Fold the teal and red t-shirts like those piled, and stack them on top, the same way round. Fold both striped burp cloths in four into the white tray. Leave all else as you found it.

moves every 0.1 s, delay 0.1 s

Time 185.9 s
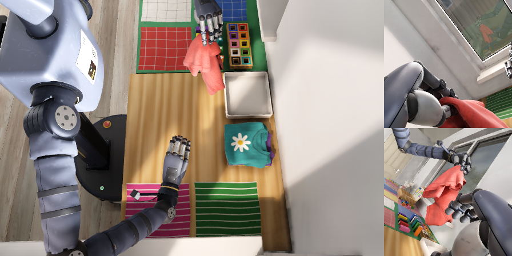C568 R493749333515559579511419558063t515508624i521586625m504587625r487587621l473589609e434692246 L516698406515578440483562577000t514463625i522448626m503450626r488453621l473451609e454699507

R508497505505492499500 L480503497503515501500e506502496
R507496504505493499500 L479503497503515501500e506503496
R506496504506493500500 L478502497503515500500e507502495
R506496505506493500500 L478502496502514500500e507503494
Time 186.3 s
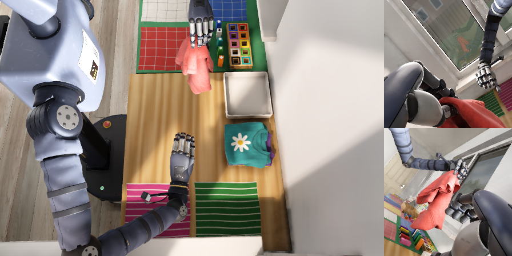C568 R496747336507552585504415552063t515508624i521586625m504587625r487587621l473589609e439698249 L507699405501581442499558581000t514462625i522448626m503450626r488453621l473451609e456699506

R507496505505493499500 L480503496502514500500e507502495
R508496506505493500500 L480504497503514500500
R508496506506494500500 L480503497503514500500
R508496506506494500500 L479503496502513500500
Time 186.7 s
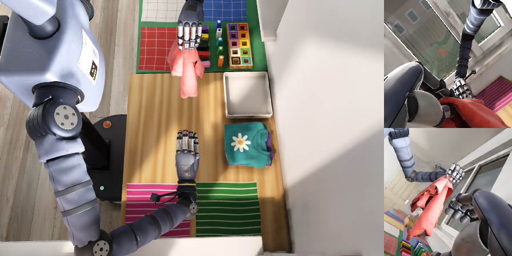C568 R499745338498545589499411545063t515508624i521586625m504587625r487587621l473589609e445703252 L498701404489583446517555582000t514462625i522448626m503450626r488453621l473451609e459700503

R508496505505493500500 L479502495502513499500
R507495505505493500500 L479502495502513499500
R507495505505494501500 L480502495502513499500
R508495505505494501500 L481503495502513499500
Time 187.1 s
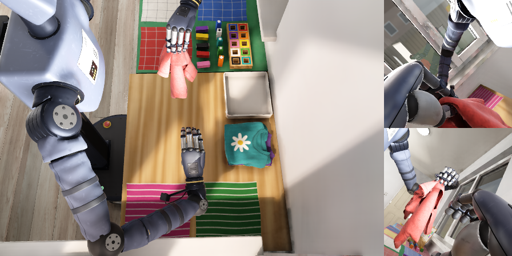C568 R501743340489538592495407537063t515508624i521586625m504587625r487587621l473589609e451708257 L488702402480585451533553578000t514462625i522448626m503450626r488453621l473451609e463701500

R508495504505494501500 L481503495502512499500
R507496504504494501500 L482502495502511500500
R504497503503496500500 L489501497502508500500
L496500499
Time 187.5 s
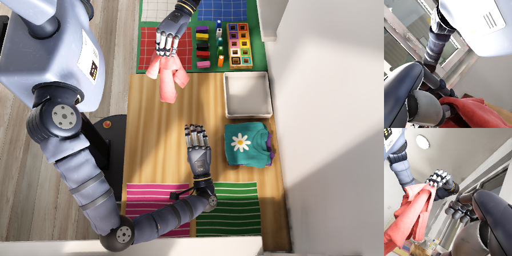C568 R504741342481531593494405531063t515508624i521586625m504587625r487587621l473589609e457711261 L480703400473587458547550573000t514462625i522448626m503450626r488453621l473451609e466703497

hold
hold
hold
hold
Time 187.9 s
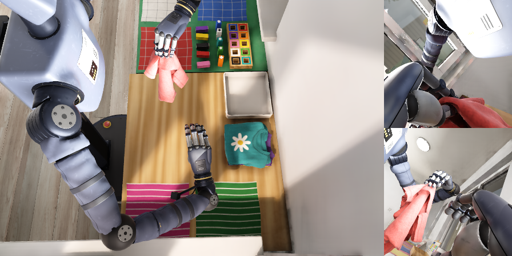C568 R504741342480531593493405530063t515508624i521586625m504587625r487587621l473589609e458712262 L480703400473587459548550573000t514462625i522448626m503450626r488453621l473451609e467703496

L500499500
hold
hold
L499500500
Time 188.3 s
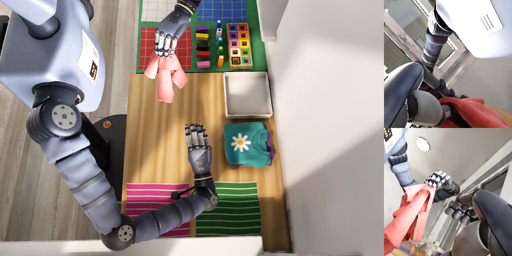C568 R504741342480531593493405530063t515508624i521586625m504587625r487587621l473589609e458712262 L480703400473587458548550573000t514462625i522448626m503450626r488453621l473451609e467703496

hold
hold
hold
hold
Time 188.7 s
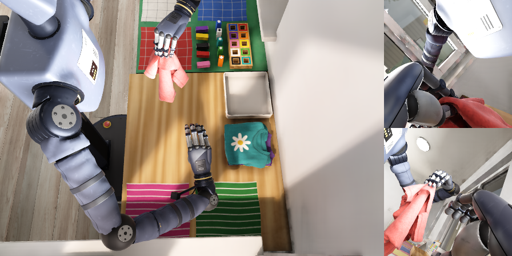C568 R504741342480531593493405530063t515508624i521586625m504587625r487587621l473589609e458712262 L480703400473587458548550573000t514462625i522448626m503450626r488453621l473451609e467703496

hold
hold
hold
hold
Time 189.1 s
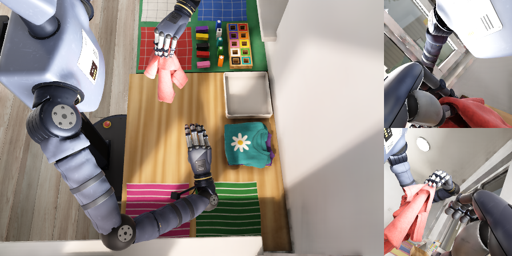C568 R504741342480531593493405530063t515508624i521586625m504587625r487587621l473589609e458712262 L480703400473587458548550573000t514462625i522448626m503450626r488453621l473451609e467703496

hold
hold
hold
hold
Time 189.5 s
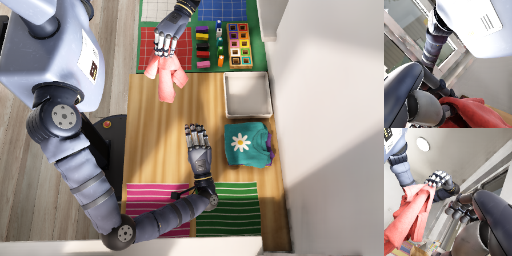C568 R504741342480531593493405530063t515508624i521586625m504587625r487587621l473589609e458712262 L480703400473587458548550573000t514462625i522448626m503450626r488453621l473451609e467703496

hold
hold
hold
hold
hold
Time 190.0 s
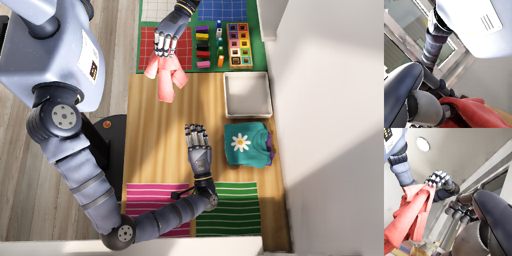C568 R504741342480531593493405530063t515508624i521586625m504587625r487587621l473589609e458712262 L480703400473587458548550573000t514462625i522448626m503450626r488453621l473451609e467703496

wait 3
Rt500498501i500503501m500501501r500499500
Rt500492501i501510501m500506501r500484496l501493501
Rt500486500i502512501m501513501r501461479l504468496
Rt500484498i503514498m502516499r502459459l506452475
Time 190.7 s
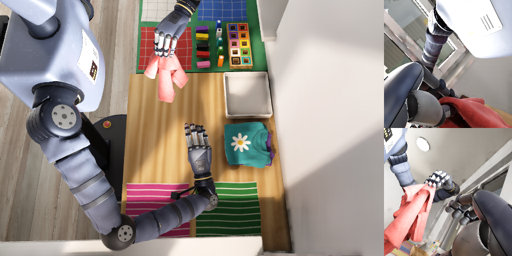C568 R504741342480531593493405530075t515502625i522594626m504591626r487575619l473583610e458712262 L480703400473587458548550573000t514462625i522448626m503450626r488453621l473451609e467703496

Ri502509498m502513499r503473456l505463456
Rr502492471l502485459
Rl500500480
Rt500499500r500500497l500502493
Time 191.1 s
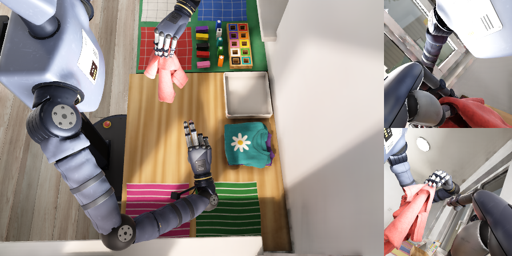C568 R504741342480531593493405530096t515489623i524605625m506606625r490540571l479538565e458712262 L480703400473587458548550573000t514462625i522448626m503450626r488453621l473451609e467703496

Rr500500496l500501496
R496499502502500501500t500512501i500493501m500493500
R486498509508501502500t500512501i500488501m500488500
R477497515513502502500t500513500i500487500m500488500
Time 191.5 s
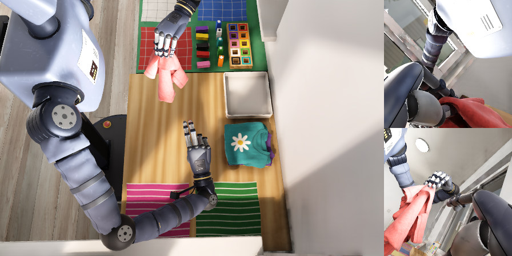C568 R503740343480528594494404528091t515495624i524600626m506602625r490540566l478539560e457712262 L480703400473587458548550573000t514462625i522448626m503450626r488453621l473451609e467703496

R475496517514503502500t500512500i500489500m500488500
R476496517514503503500t500514500i500489500m500488500
R477497517514502503500t500507500i500488500m500488500
R479497517513502502500t500505500i500495500m500490500
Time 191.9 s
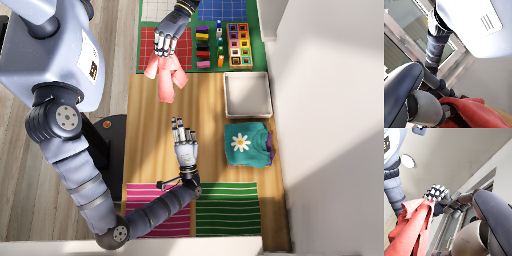C568 R492738350483508598499400508058t515511624i524584626m506585625r490540566l478539560e452718263 L480703400473587458548550573000t514462625i522448626m503450626r488453621l473451609e467703496

R481496516512502501500t500504500i500495500m500495500
R482496516511502501500m500497500
R483496517510502501500t500501500i500498500
R484496517510503501500t501507499i500496499m500495499r500501498l501500498e496512509
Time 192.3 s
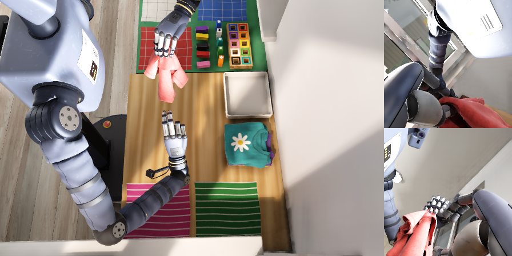C568 R484736357487490599501400490047t515515624i524578626m506578625r490540566l478539560e448724266 L480703400473587458548550573000t514462625i522448626m503450626r488453621l473451609e467703496

R485496516510503501500t500501500i500499500m500499500r500501500l501500500
R486496516509502501500i500501500m500501500
R486496516508502501500l500500501
R487495516508503501500i500501500
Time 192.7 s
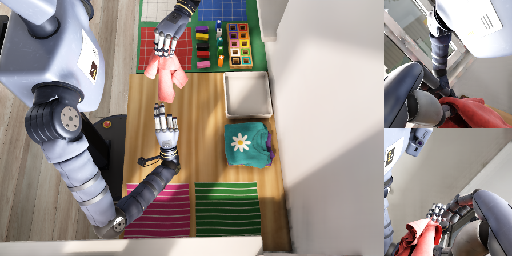C568 R478734364491476597502403476045t515517624i524577625m506577625r490541566l479539560e446730270 L480703400473587459548550573000t514462625i522448626m503450626r488453621l473451609e467703496

R489495516507503501500
R490496516507503500500
R491496515506503500500
R492496513505502500500
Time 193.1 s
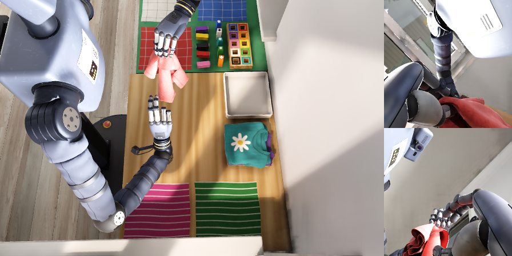C568 R474731371496466594501406466046t515516624i524578625m506577625r490541566l479539560e444735275 L480703400473587459548550573000t514462625i522448626m503450626r488453621l473451609e467703496

hold
R499500502
hold
R500500500
hold
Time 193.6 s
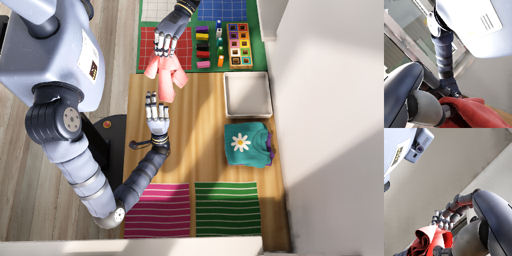C568 R472730373497463593501407463046t515516624i524578625m506577625r490541566l479539560e443738278 L480703400473587459548550573000t514462625i522448626m503450626r488453621l473451609e467703496

hold
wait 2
R492497507504507500500t500502500i500498500m500498500
R485493514507513500500t500505500i500495500m500495500
R483491517508515499500t500501500i500498500m500498500
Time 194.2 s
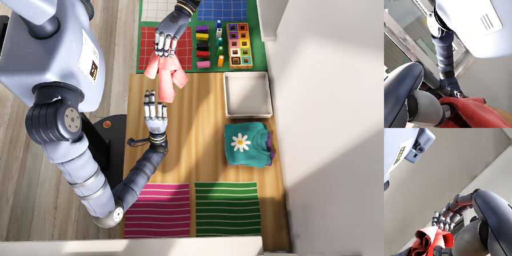C568 R470729375503459591499409459044t515517624i524576625m506576625r490541566l479539560e442739278 L480703399473587459548550573000t514462625i522448626m503450626r488453621l473451609e467703496

R486491516508514499500t501508499i500497499m500497499r500500499l500500499
R489491514507512499500t500502500i500498500m500498500r499500500l500500499
R491492512505510499500t500505500i500497500m500497500r500500499
R494492510503507499500t500498501i500499501m500500501r500500501l500500501
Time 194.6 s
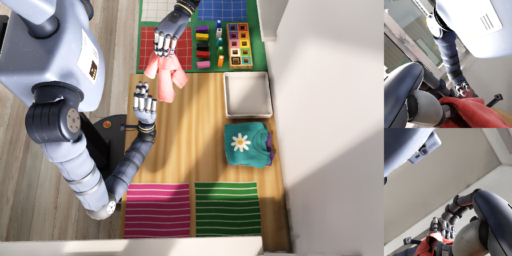C568 R465725381519450584489414451034t515523624i524573625m506572625r490540566l479539559e434745285 L480703400473587458548550573000t514462625i522448626m503450626r488453621l473451609e467703496

R496491508502504499500
R499491507t500498500
R500491506
R502491506
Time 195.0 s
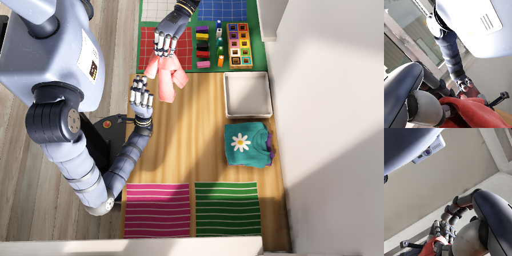C568 R464721385523447582485415450035t515521625i524572626m506573626r490540566l479539560e432748288 L480703400473587458548550573000t514462625i522448626m503450626r488453621l473451609e467703496

R503492505
R505492503
R506492502
R505495501
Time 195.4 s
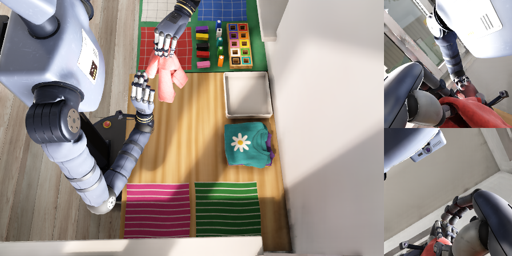C568 R466718387523447582485415450035t515521624i524572626m506573626r490540566l479539560e433748289 L480703400473587458548550573000t514462625i522448626m503450626r488453621l473451609e467703496

hold
R500500500
hold
hold
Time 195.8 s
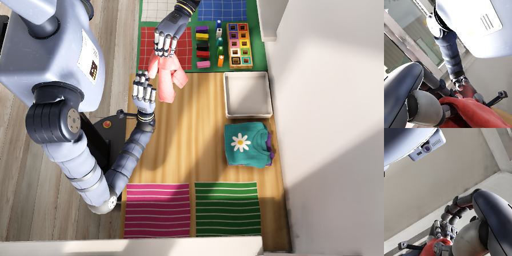C568 R467717387523447582485415450035t515521624i524572626m506573626r490540566l479539560e434748289 L480703400473587458548550573000t514462625i522448626m503450626r488453621l473451609e467703496

hold
hold
hold
hold
R501502499502496507500t500502500i500497500m500498500l500500499e501500501
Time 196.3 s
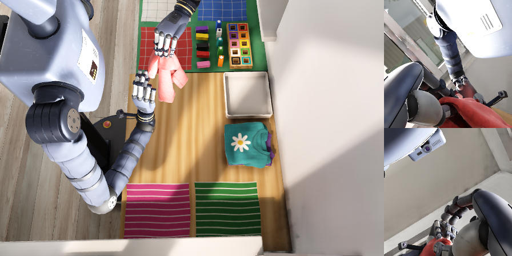C568 R467717387523447582485415450035t515521624i524572626m506573626r490540566l479539560e434748289 L480703400473587458548550573000t514462625i522448626m503450626r488453621l473451609e467703496

R502504499504492513500t500507499i500495499m500496499r500500498l500500498
R502505499505490516500t500502499i500497499m500498499r500500499l500500499
R502504499505490516500t499500500i500501500m500499500
R501504499505490516500t500498501r500500501l501500501
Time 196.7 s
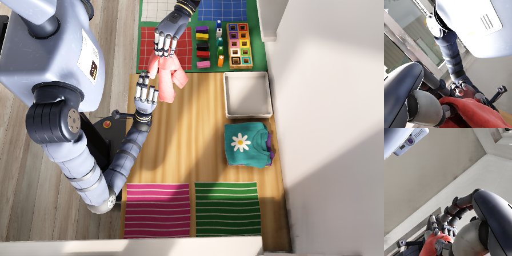C568 R467719387524447582507417444028t515525624i524568625m506570625r490540565l478539559e433748290 L480703400473587458548550573000t514462625i522448626m503450626r488453621l473451609e467703496

R501504499505490516500
R502504500505490516500
R502504500505490515500
R502504500505490515500
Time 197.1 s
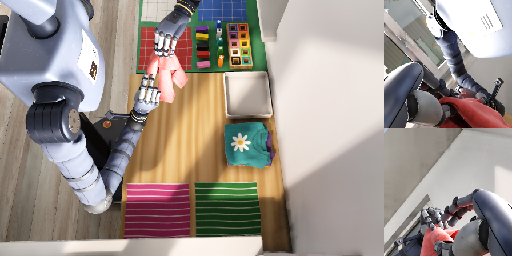C568 R468720386524447581535426442031t515524625i524570626m506570625r490540566l479539560e429749290 L480703400473587458548550573000t514462625i522448626m503450626r488453621l473451609e467703496

R502504499505490516500
R501503500504490516500
R501503500504490516500
R501503500503490516500
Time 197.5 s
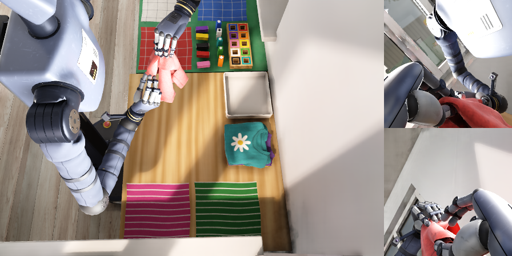C568 R469722386523447582559441445031t515524625i524570626m506570625r490540566l479539560e427749288 L480703400473587458548550573000t514462625i522448626m503450626r488453621l473451609e467703496

R501503500502491515500
R500503501502492515500
R500504502502492515500e497496492
R500503502502491515500
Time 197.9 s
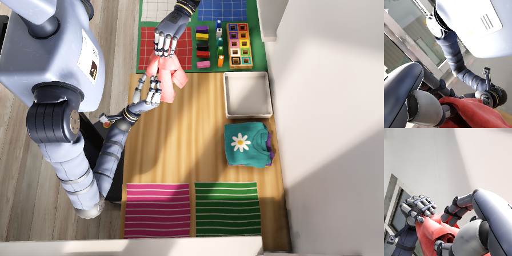C568 R469723387524450583578459452031t515524625i524570626m506570625r490540566l479539560e424747285 L480703400473587458548550573000t514462625i522448626m503450626r488453621l473451609e467703496

R501502502501491515500
R501502503501492516500
R501501503501492515500
R501499503501494511500
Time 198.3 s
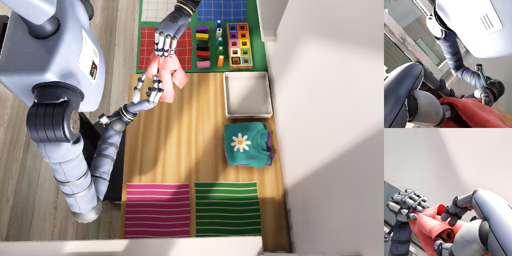C568 R470725388525454585591480463031t515524625i524570626m506570625r490540566l479539560e423745282 L480703400473587458548550573000t514462625i522448626m503450626r488453621l473451609e467703496

R501498504501496507500
R502498505500498505500
R502497505500498505500
R501498503
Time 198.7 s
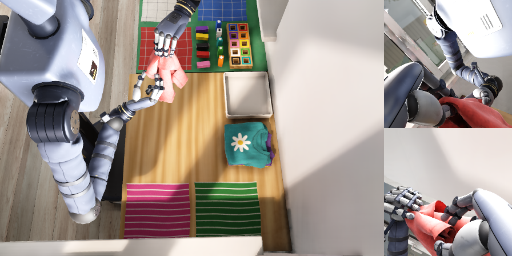C568 R470724390525456586594490468031t515524625i524570626m506570625r490540566l479539560e422745281 L480703400473587458548550573000t514462625i522448626m503450626r488453621l473451609e467703496

hold
R500500500
hold
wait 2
R500497501t500506500i500494500m500495500
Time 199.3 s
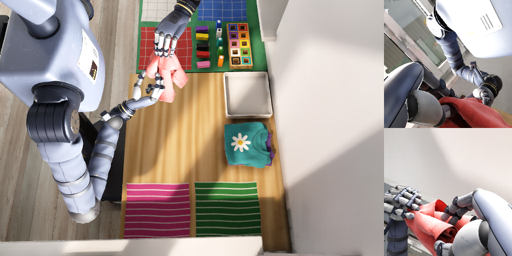C568 R471724391525456586595492469031t515524625i524570626m506570625r490540566l479539560e421745282 L480703400473587458548550573000t514462625i522448626m503450626r488453621l473451609e467703496

R500495502
R501496502t500506500i500494500m500495500
R501497501t500505500i500494500m500495500
Rt500505500i500494500m500495500
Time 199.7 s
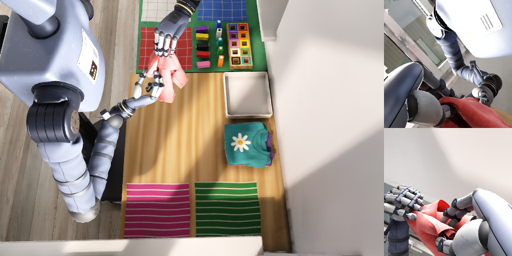C568 R471722391525456586595492469018t515530625i524563626m506564625r490540566l479539560e421746282 L480703400473587458548550573000t514462625i522448626m503450626r488453621l473451609e467703496

Rt500505500i500494500m500495500
Rt500505500i500494500m500495500
Rt500505500i500494500m500495500
Rt500505500i500493500m500494500
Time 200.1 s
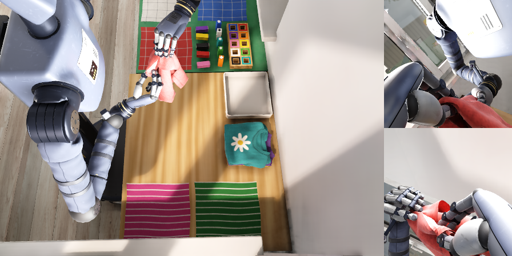C568 R471722391525456586595492469005t515536625i524556626m506558626r490540566l479539560e421746282 L480703400473587458548550573000t514462625i522448626m503450626r488453621l473451609e467703496

Rt500506500i500493499m500494500
Rt500507499i499493498m500494499
Rt500507499m500493499
Rt500511496i498495498m500495497
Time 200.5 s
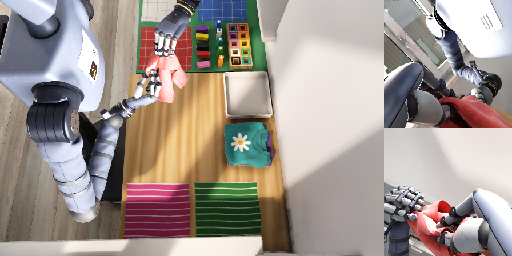C568 R471722391525456586595492469001t515536626i525551626m506554627r490540566l479539560e421746282 L480703400473587458548550573000t514462625i522448626m503450626r488453621l473451609e467703496

Rt502524491i496489496m499490494r500500498l500500498
Rt504535484i494484493m498484490r500500497
Rt504538482i494481492m498482490l500500497
Rr500500497
Ri492485493r500500497l501500498
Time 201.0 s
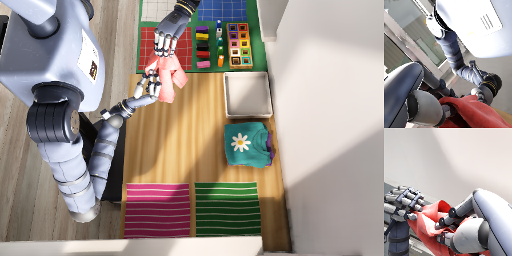C568 R471722391525456586595492469000t515537626i527548625m506552626r490540564l479539557e421746282 L480703400473587458548550573000t514462625i522448626m503450626r488453621l473451609e467703496

Ri494484492r500500497l501501498
Rr500500497l500501498
Rl500500498
Rr500501497l500500498
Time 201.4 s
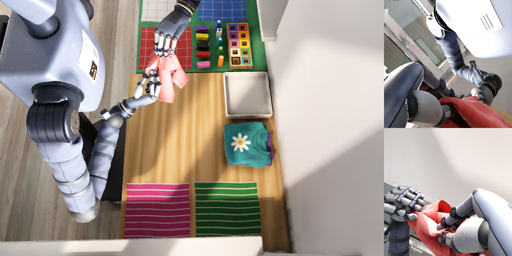C568 R471722391525456586595492469000t513537626i524550626m505552626r490540560l479540554e421746282 L480703400473587458548550573000t514462625i522448626m503450626r488453621l473451609e467703496

Rl500501498
Rl500501498
Rr499501499
Rr499501499l500501499
hold
Rr500501499
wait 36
B496500500
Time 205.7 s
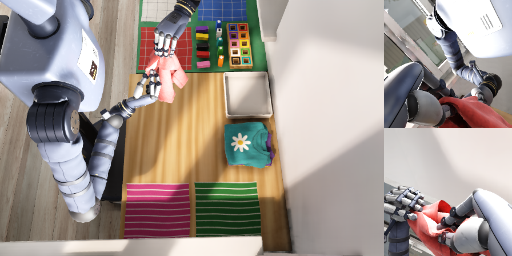C568 R471722391525456586595492469000t513537626i524550626m505552626r490543556l478542551e421746282 L480703400473587458548550573000t514462625i522448626m503450626r488453621l473451609e467703496

B483500500
B468500500
B458500500
B457500500
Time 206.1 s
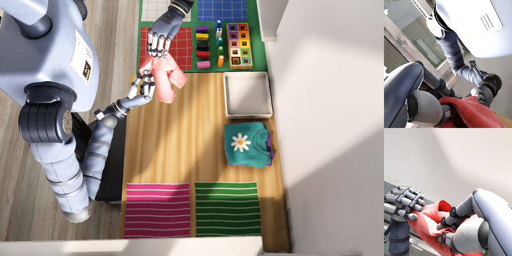C568 R463722391525456586595492469000t513537626i524550626m505552626r490543556l478542551e415746282 L472703399472587458547550573000t514462625i522448626m503450626r488453621l473451609e460703496

B465500499
R503501500 B481500499
L508502500
hold
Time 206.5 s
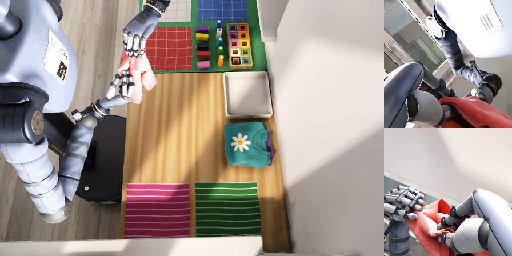C568 R448722390525456586594491468000t513537626i524550626m505552626r490543556l478542551e400746282 L457702399474587459548549573000t514462625i522448626m503450626r488453621l473451609e446703495

hold
hold
hold
hold
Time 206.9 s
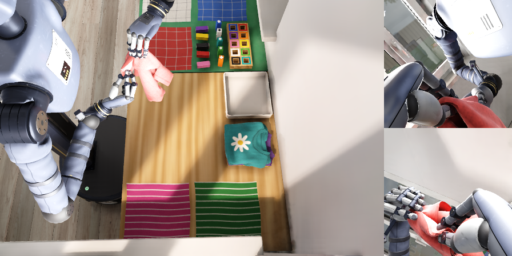C568 R450722391525456586595492469000t513537626i524550626m505552626r490543556l478542551e400746282 L459703399473587458548550573000t514462625i522448626m503450626r488453621l473451609e446703495

hold
hold
hold
hold
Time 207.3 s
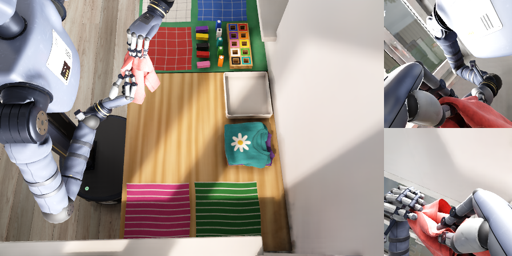C568 R450722391525456586595492469000t513537626i524550626m505552626r490543556l478542551e400746282 L459703399473587458548550573000t514462625i522448626m503450626r488453621l473451609e446703495

hold
hold
hold
hold
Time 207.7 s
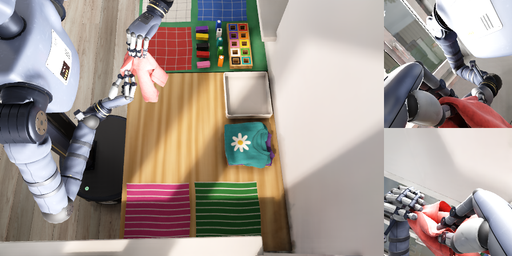C568 R450722390525456586595492469000t513537626i524550626m505552626r490543556l478542551e400746282 L459703399473587458548550573000t514462625i522448626m503450626r488453621l473451609e446703495

hold
hold
hold
hold
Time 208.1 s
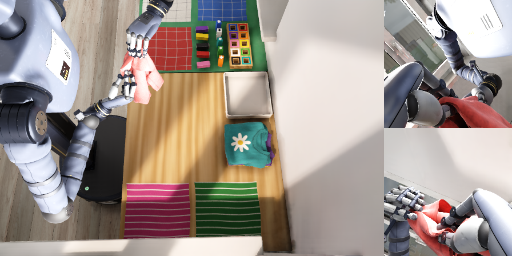C568 R450722390525456586595492469000t513537626i524550626m505552626r490543556l478542551e400746282 L459703399473587458548550573000t514462625i522448626m503450626r488453621l473451609e446703495

hold
hold
hold
hold
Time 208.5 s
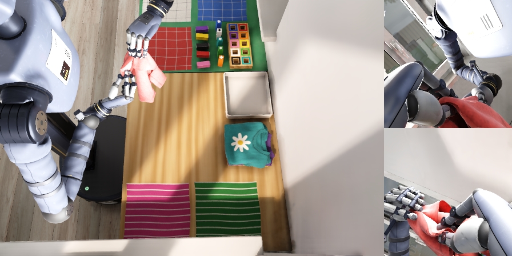C568 R450722391525456586595492469000t513537626i524550626m505552626r490543556l478542551e400746282 L459703399473587458548550573000t514462625i522448626m503450626r488453621l473451609e446703495

hold
hold
hold
hold
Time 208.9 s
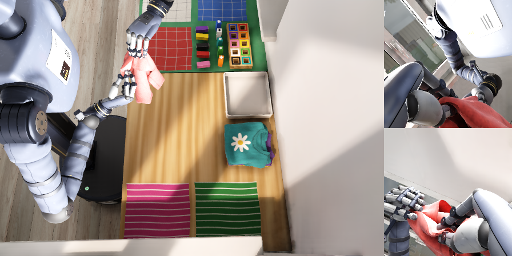C568 R450722391525456586595492469000t513537626i524550626m505552626r490543556l478542551e400746282 L459703399473587458548550573000t514462625i522448626m503450626r488453621l473451609e446703495

hold
hold
hold
hold
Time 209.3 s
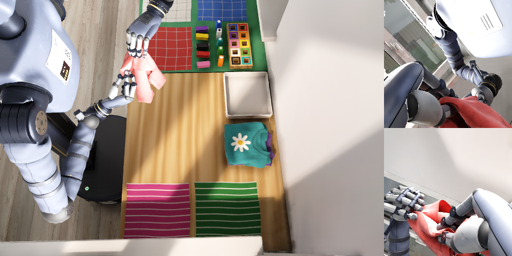C568 R450722391525456586595492469000t513537626i524550626m505552626r490543556l478542551e400746282 L459703399473587458548550573000t514462625i522448626m503450626r488453621l473451609e446703495

hold
hold
hold
hold
